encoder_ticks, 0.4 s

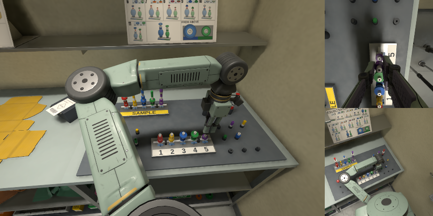R joints -39 108 76 119 67 93 1, 590 -167 124, 0 0 -100, -99 -11 0, 16. Torso joints 559. Base. Camera 239 3 535, 74 3 -67, 4 -100 0
1608,3278,2913,3398,2815,3106,2059,16,559,0,0,2048

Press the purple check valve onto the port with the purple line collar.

1608,3272,2924,3407,2825,3097,2056,8,559,0,0,2048
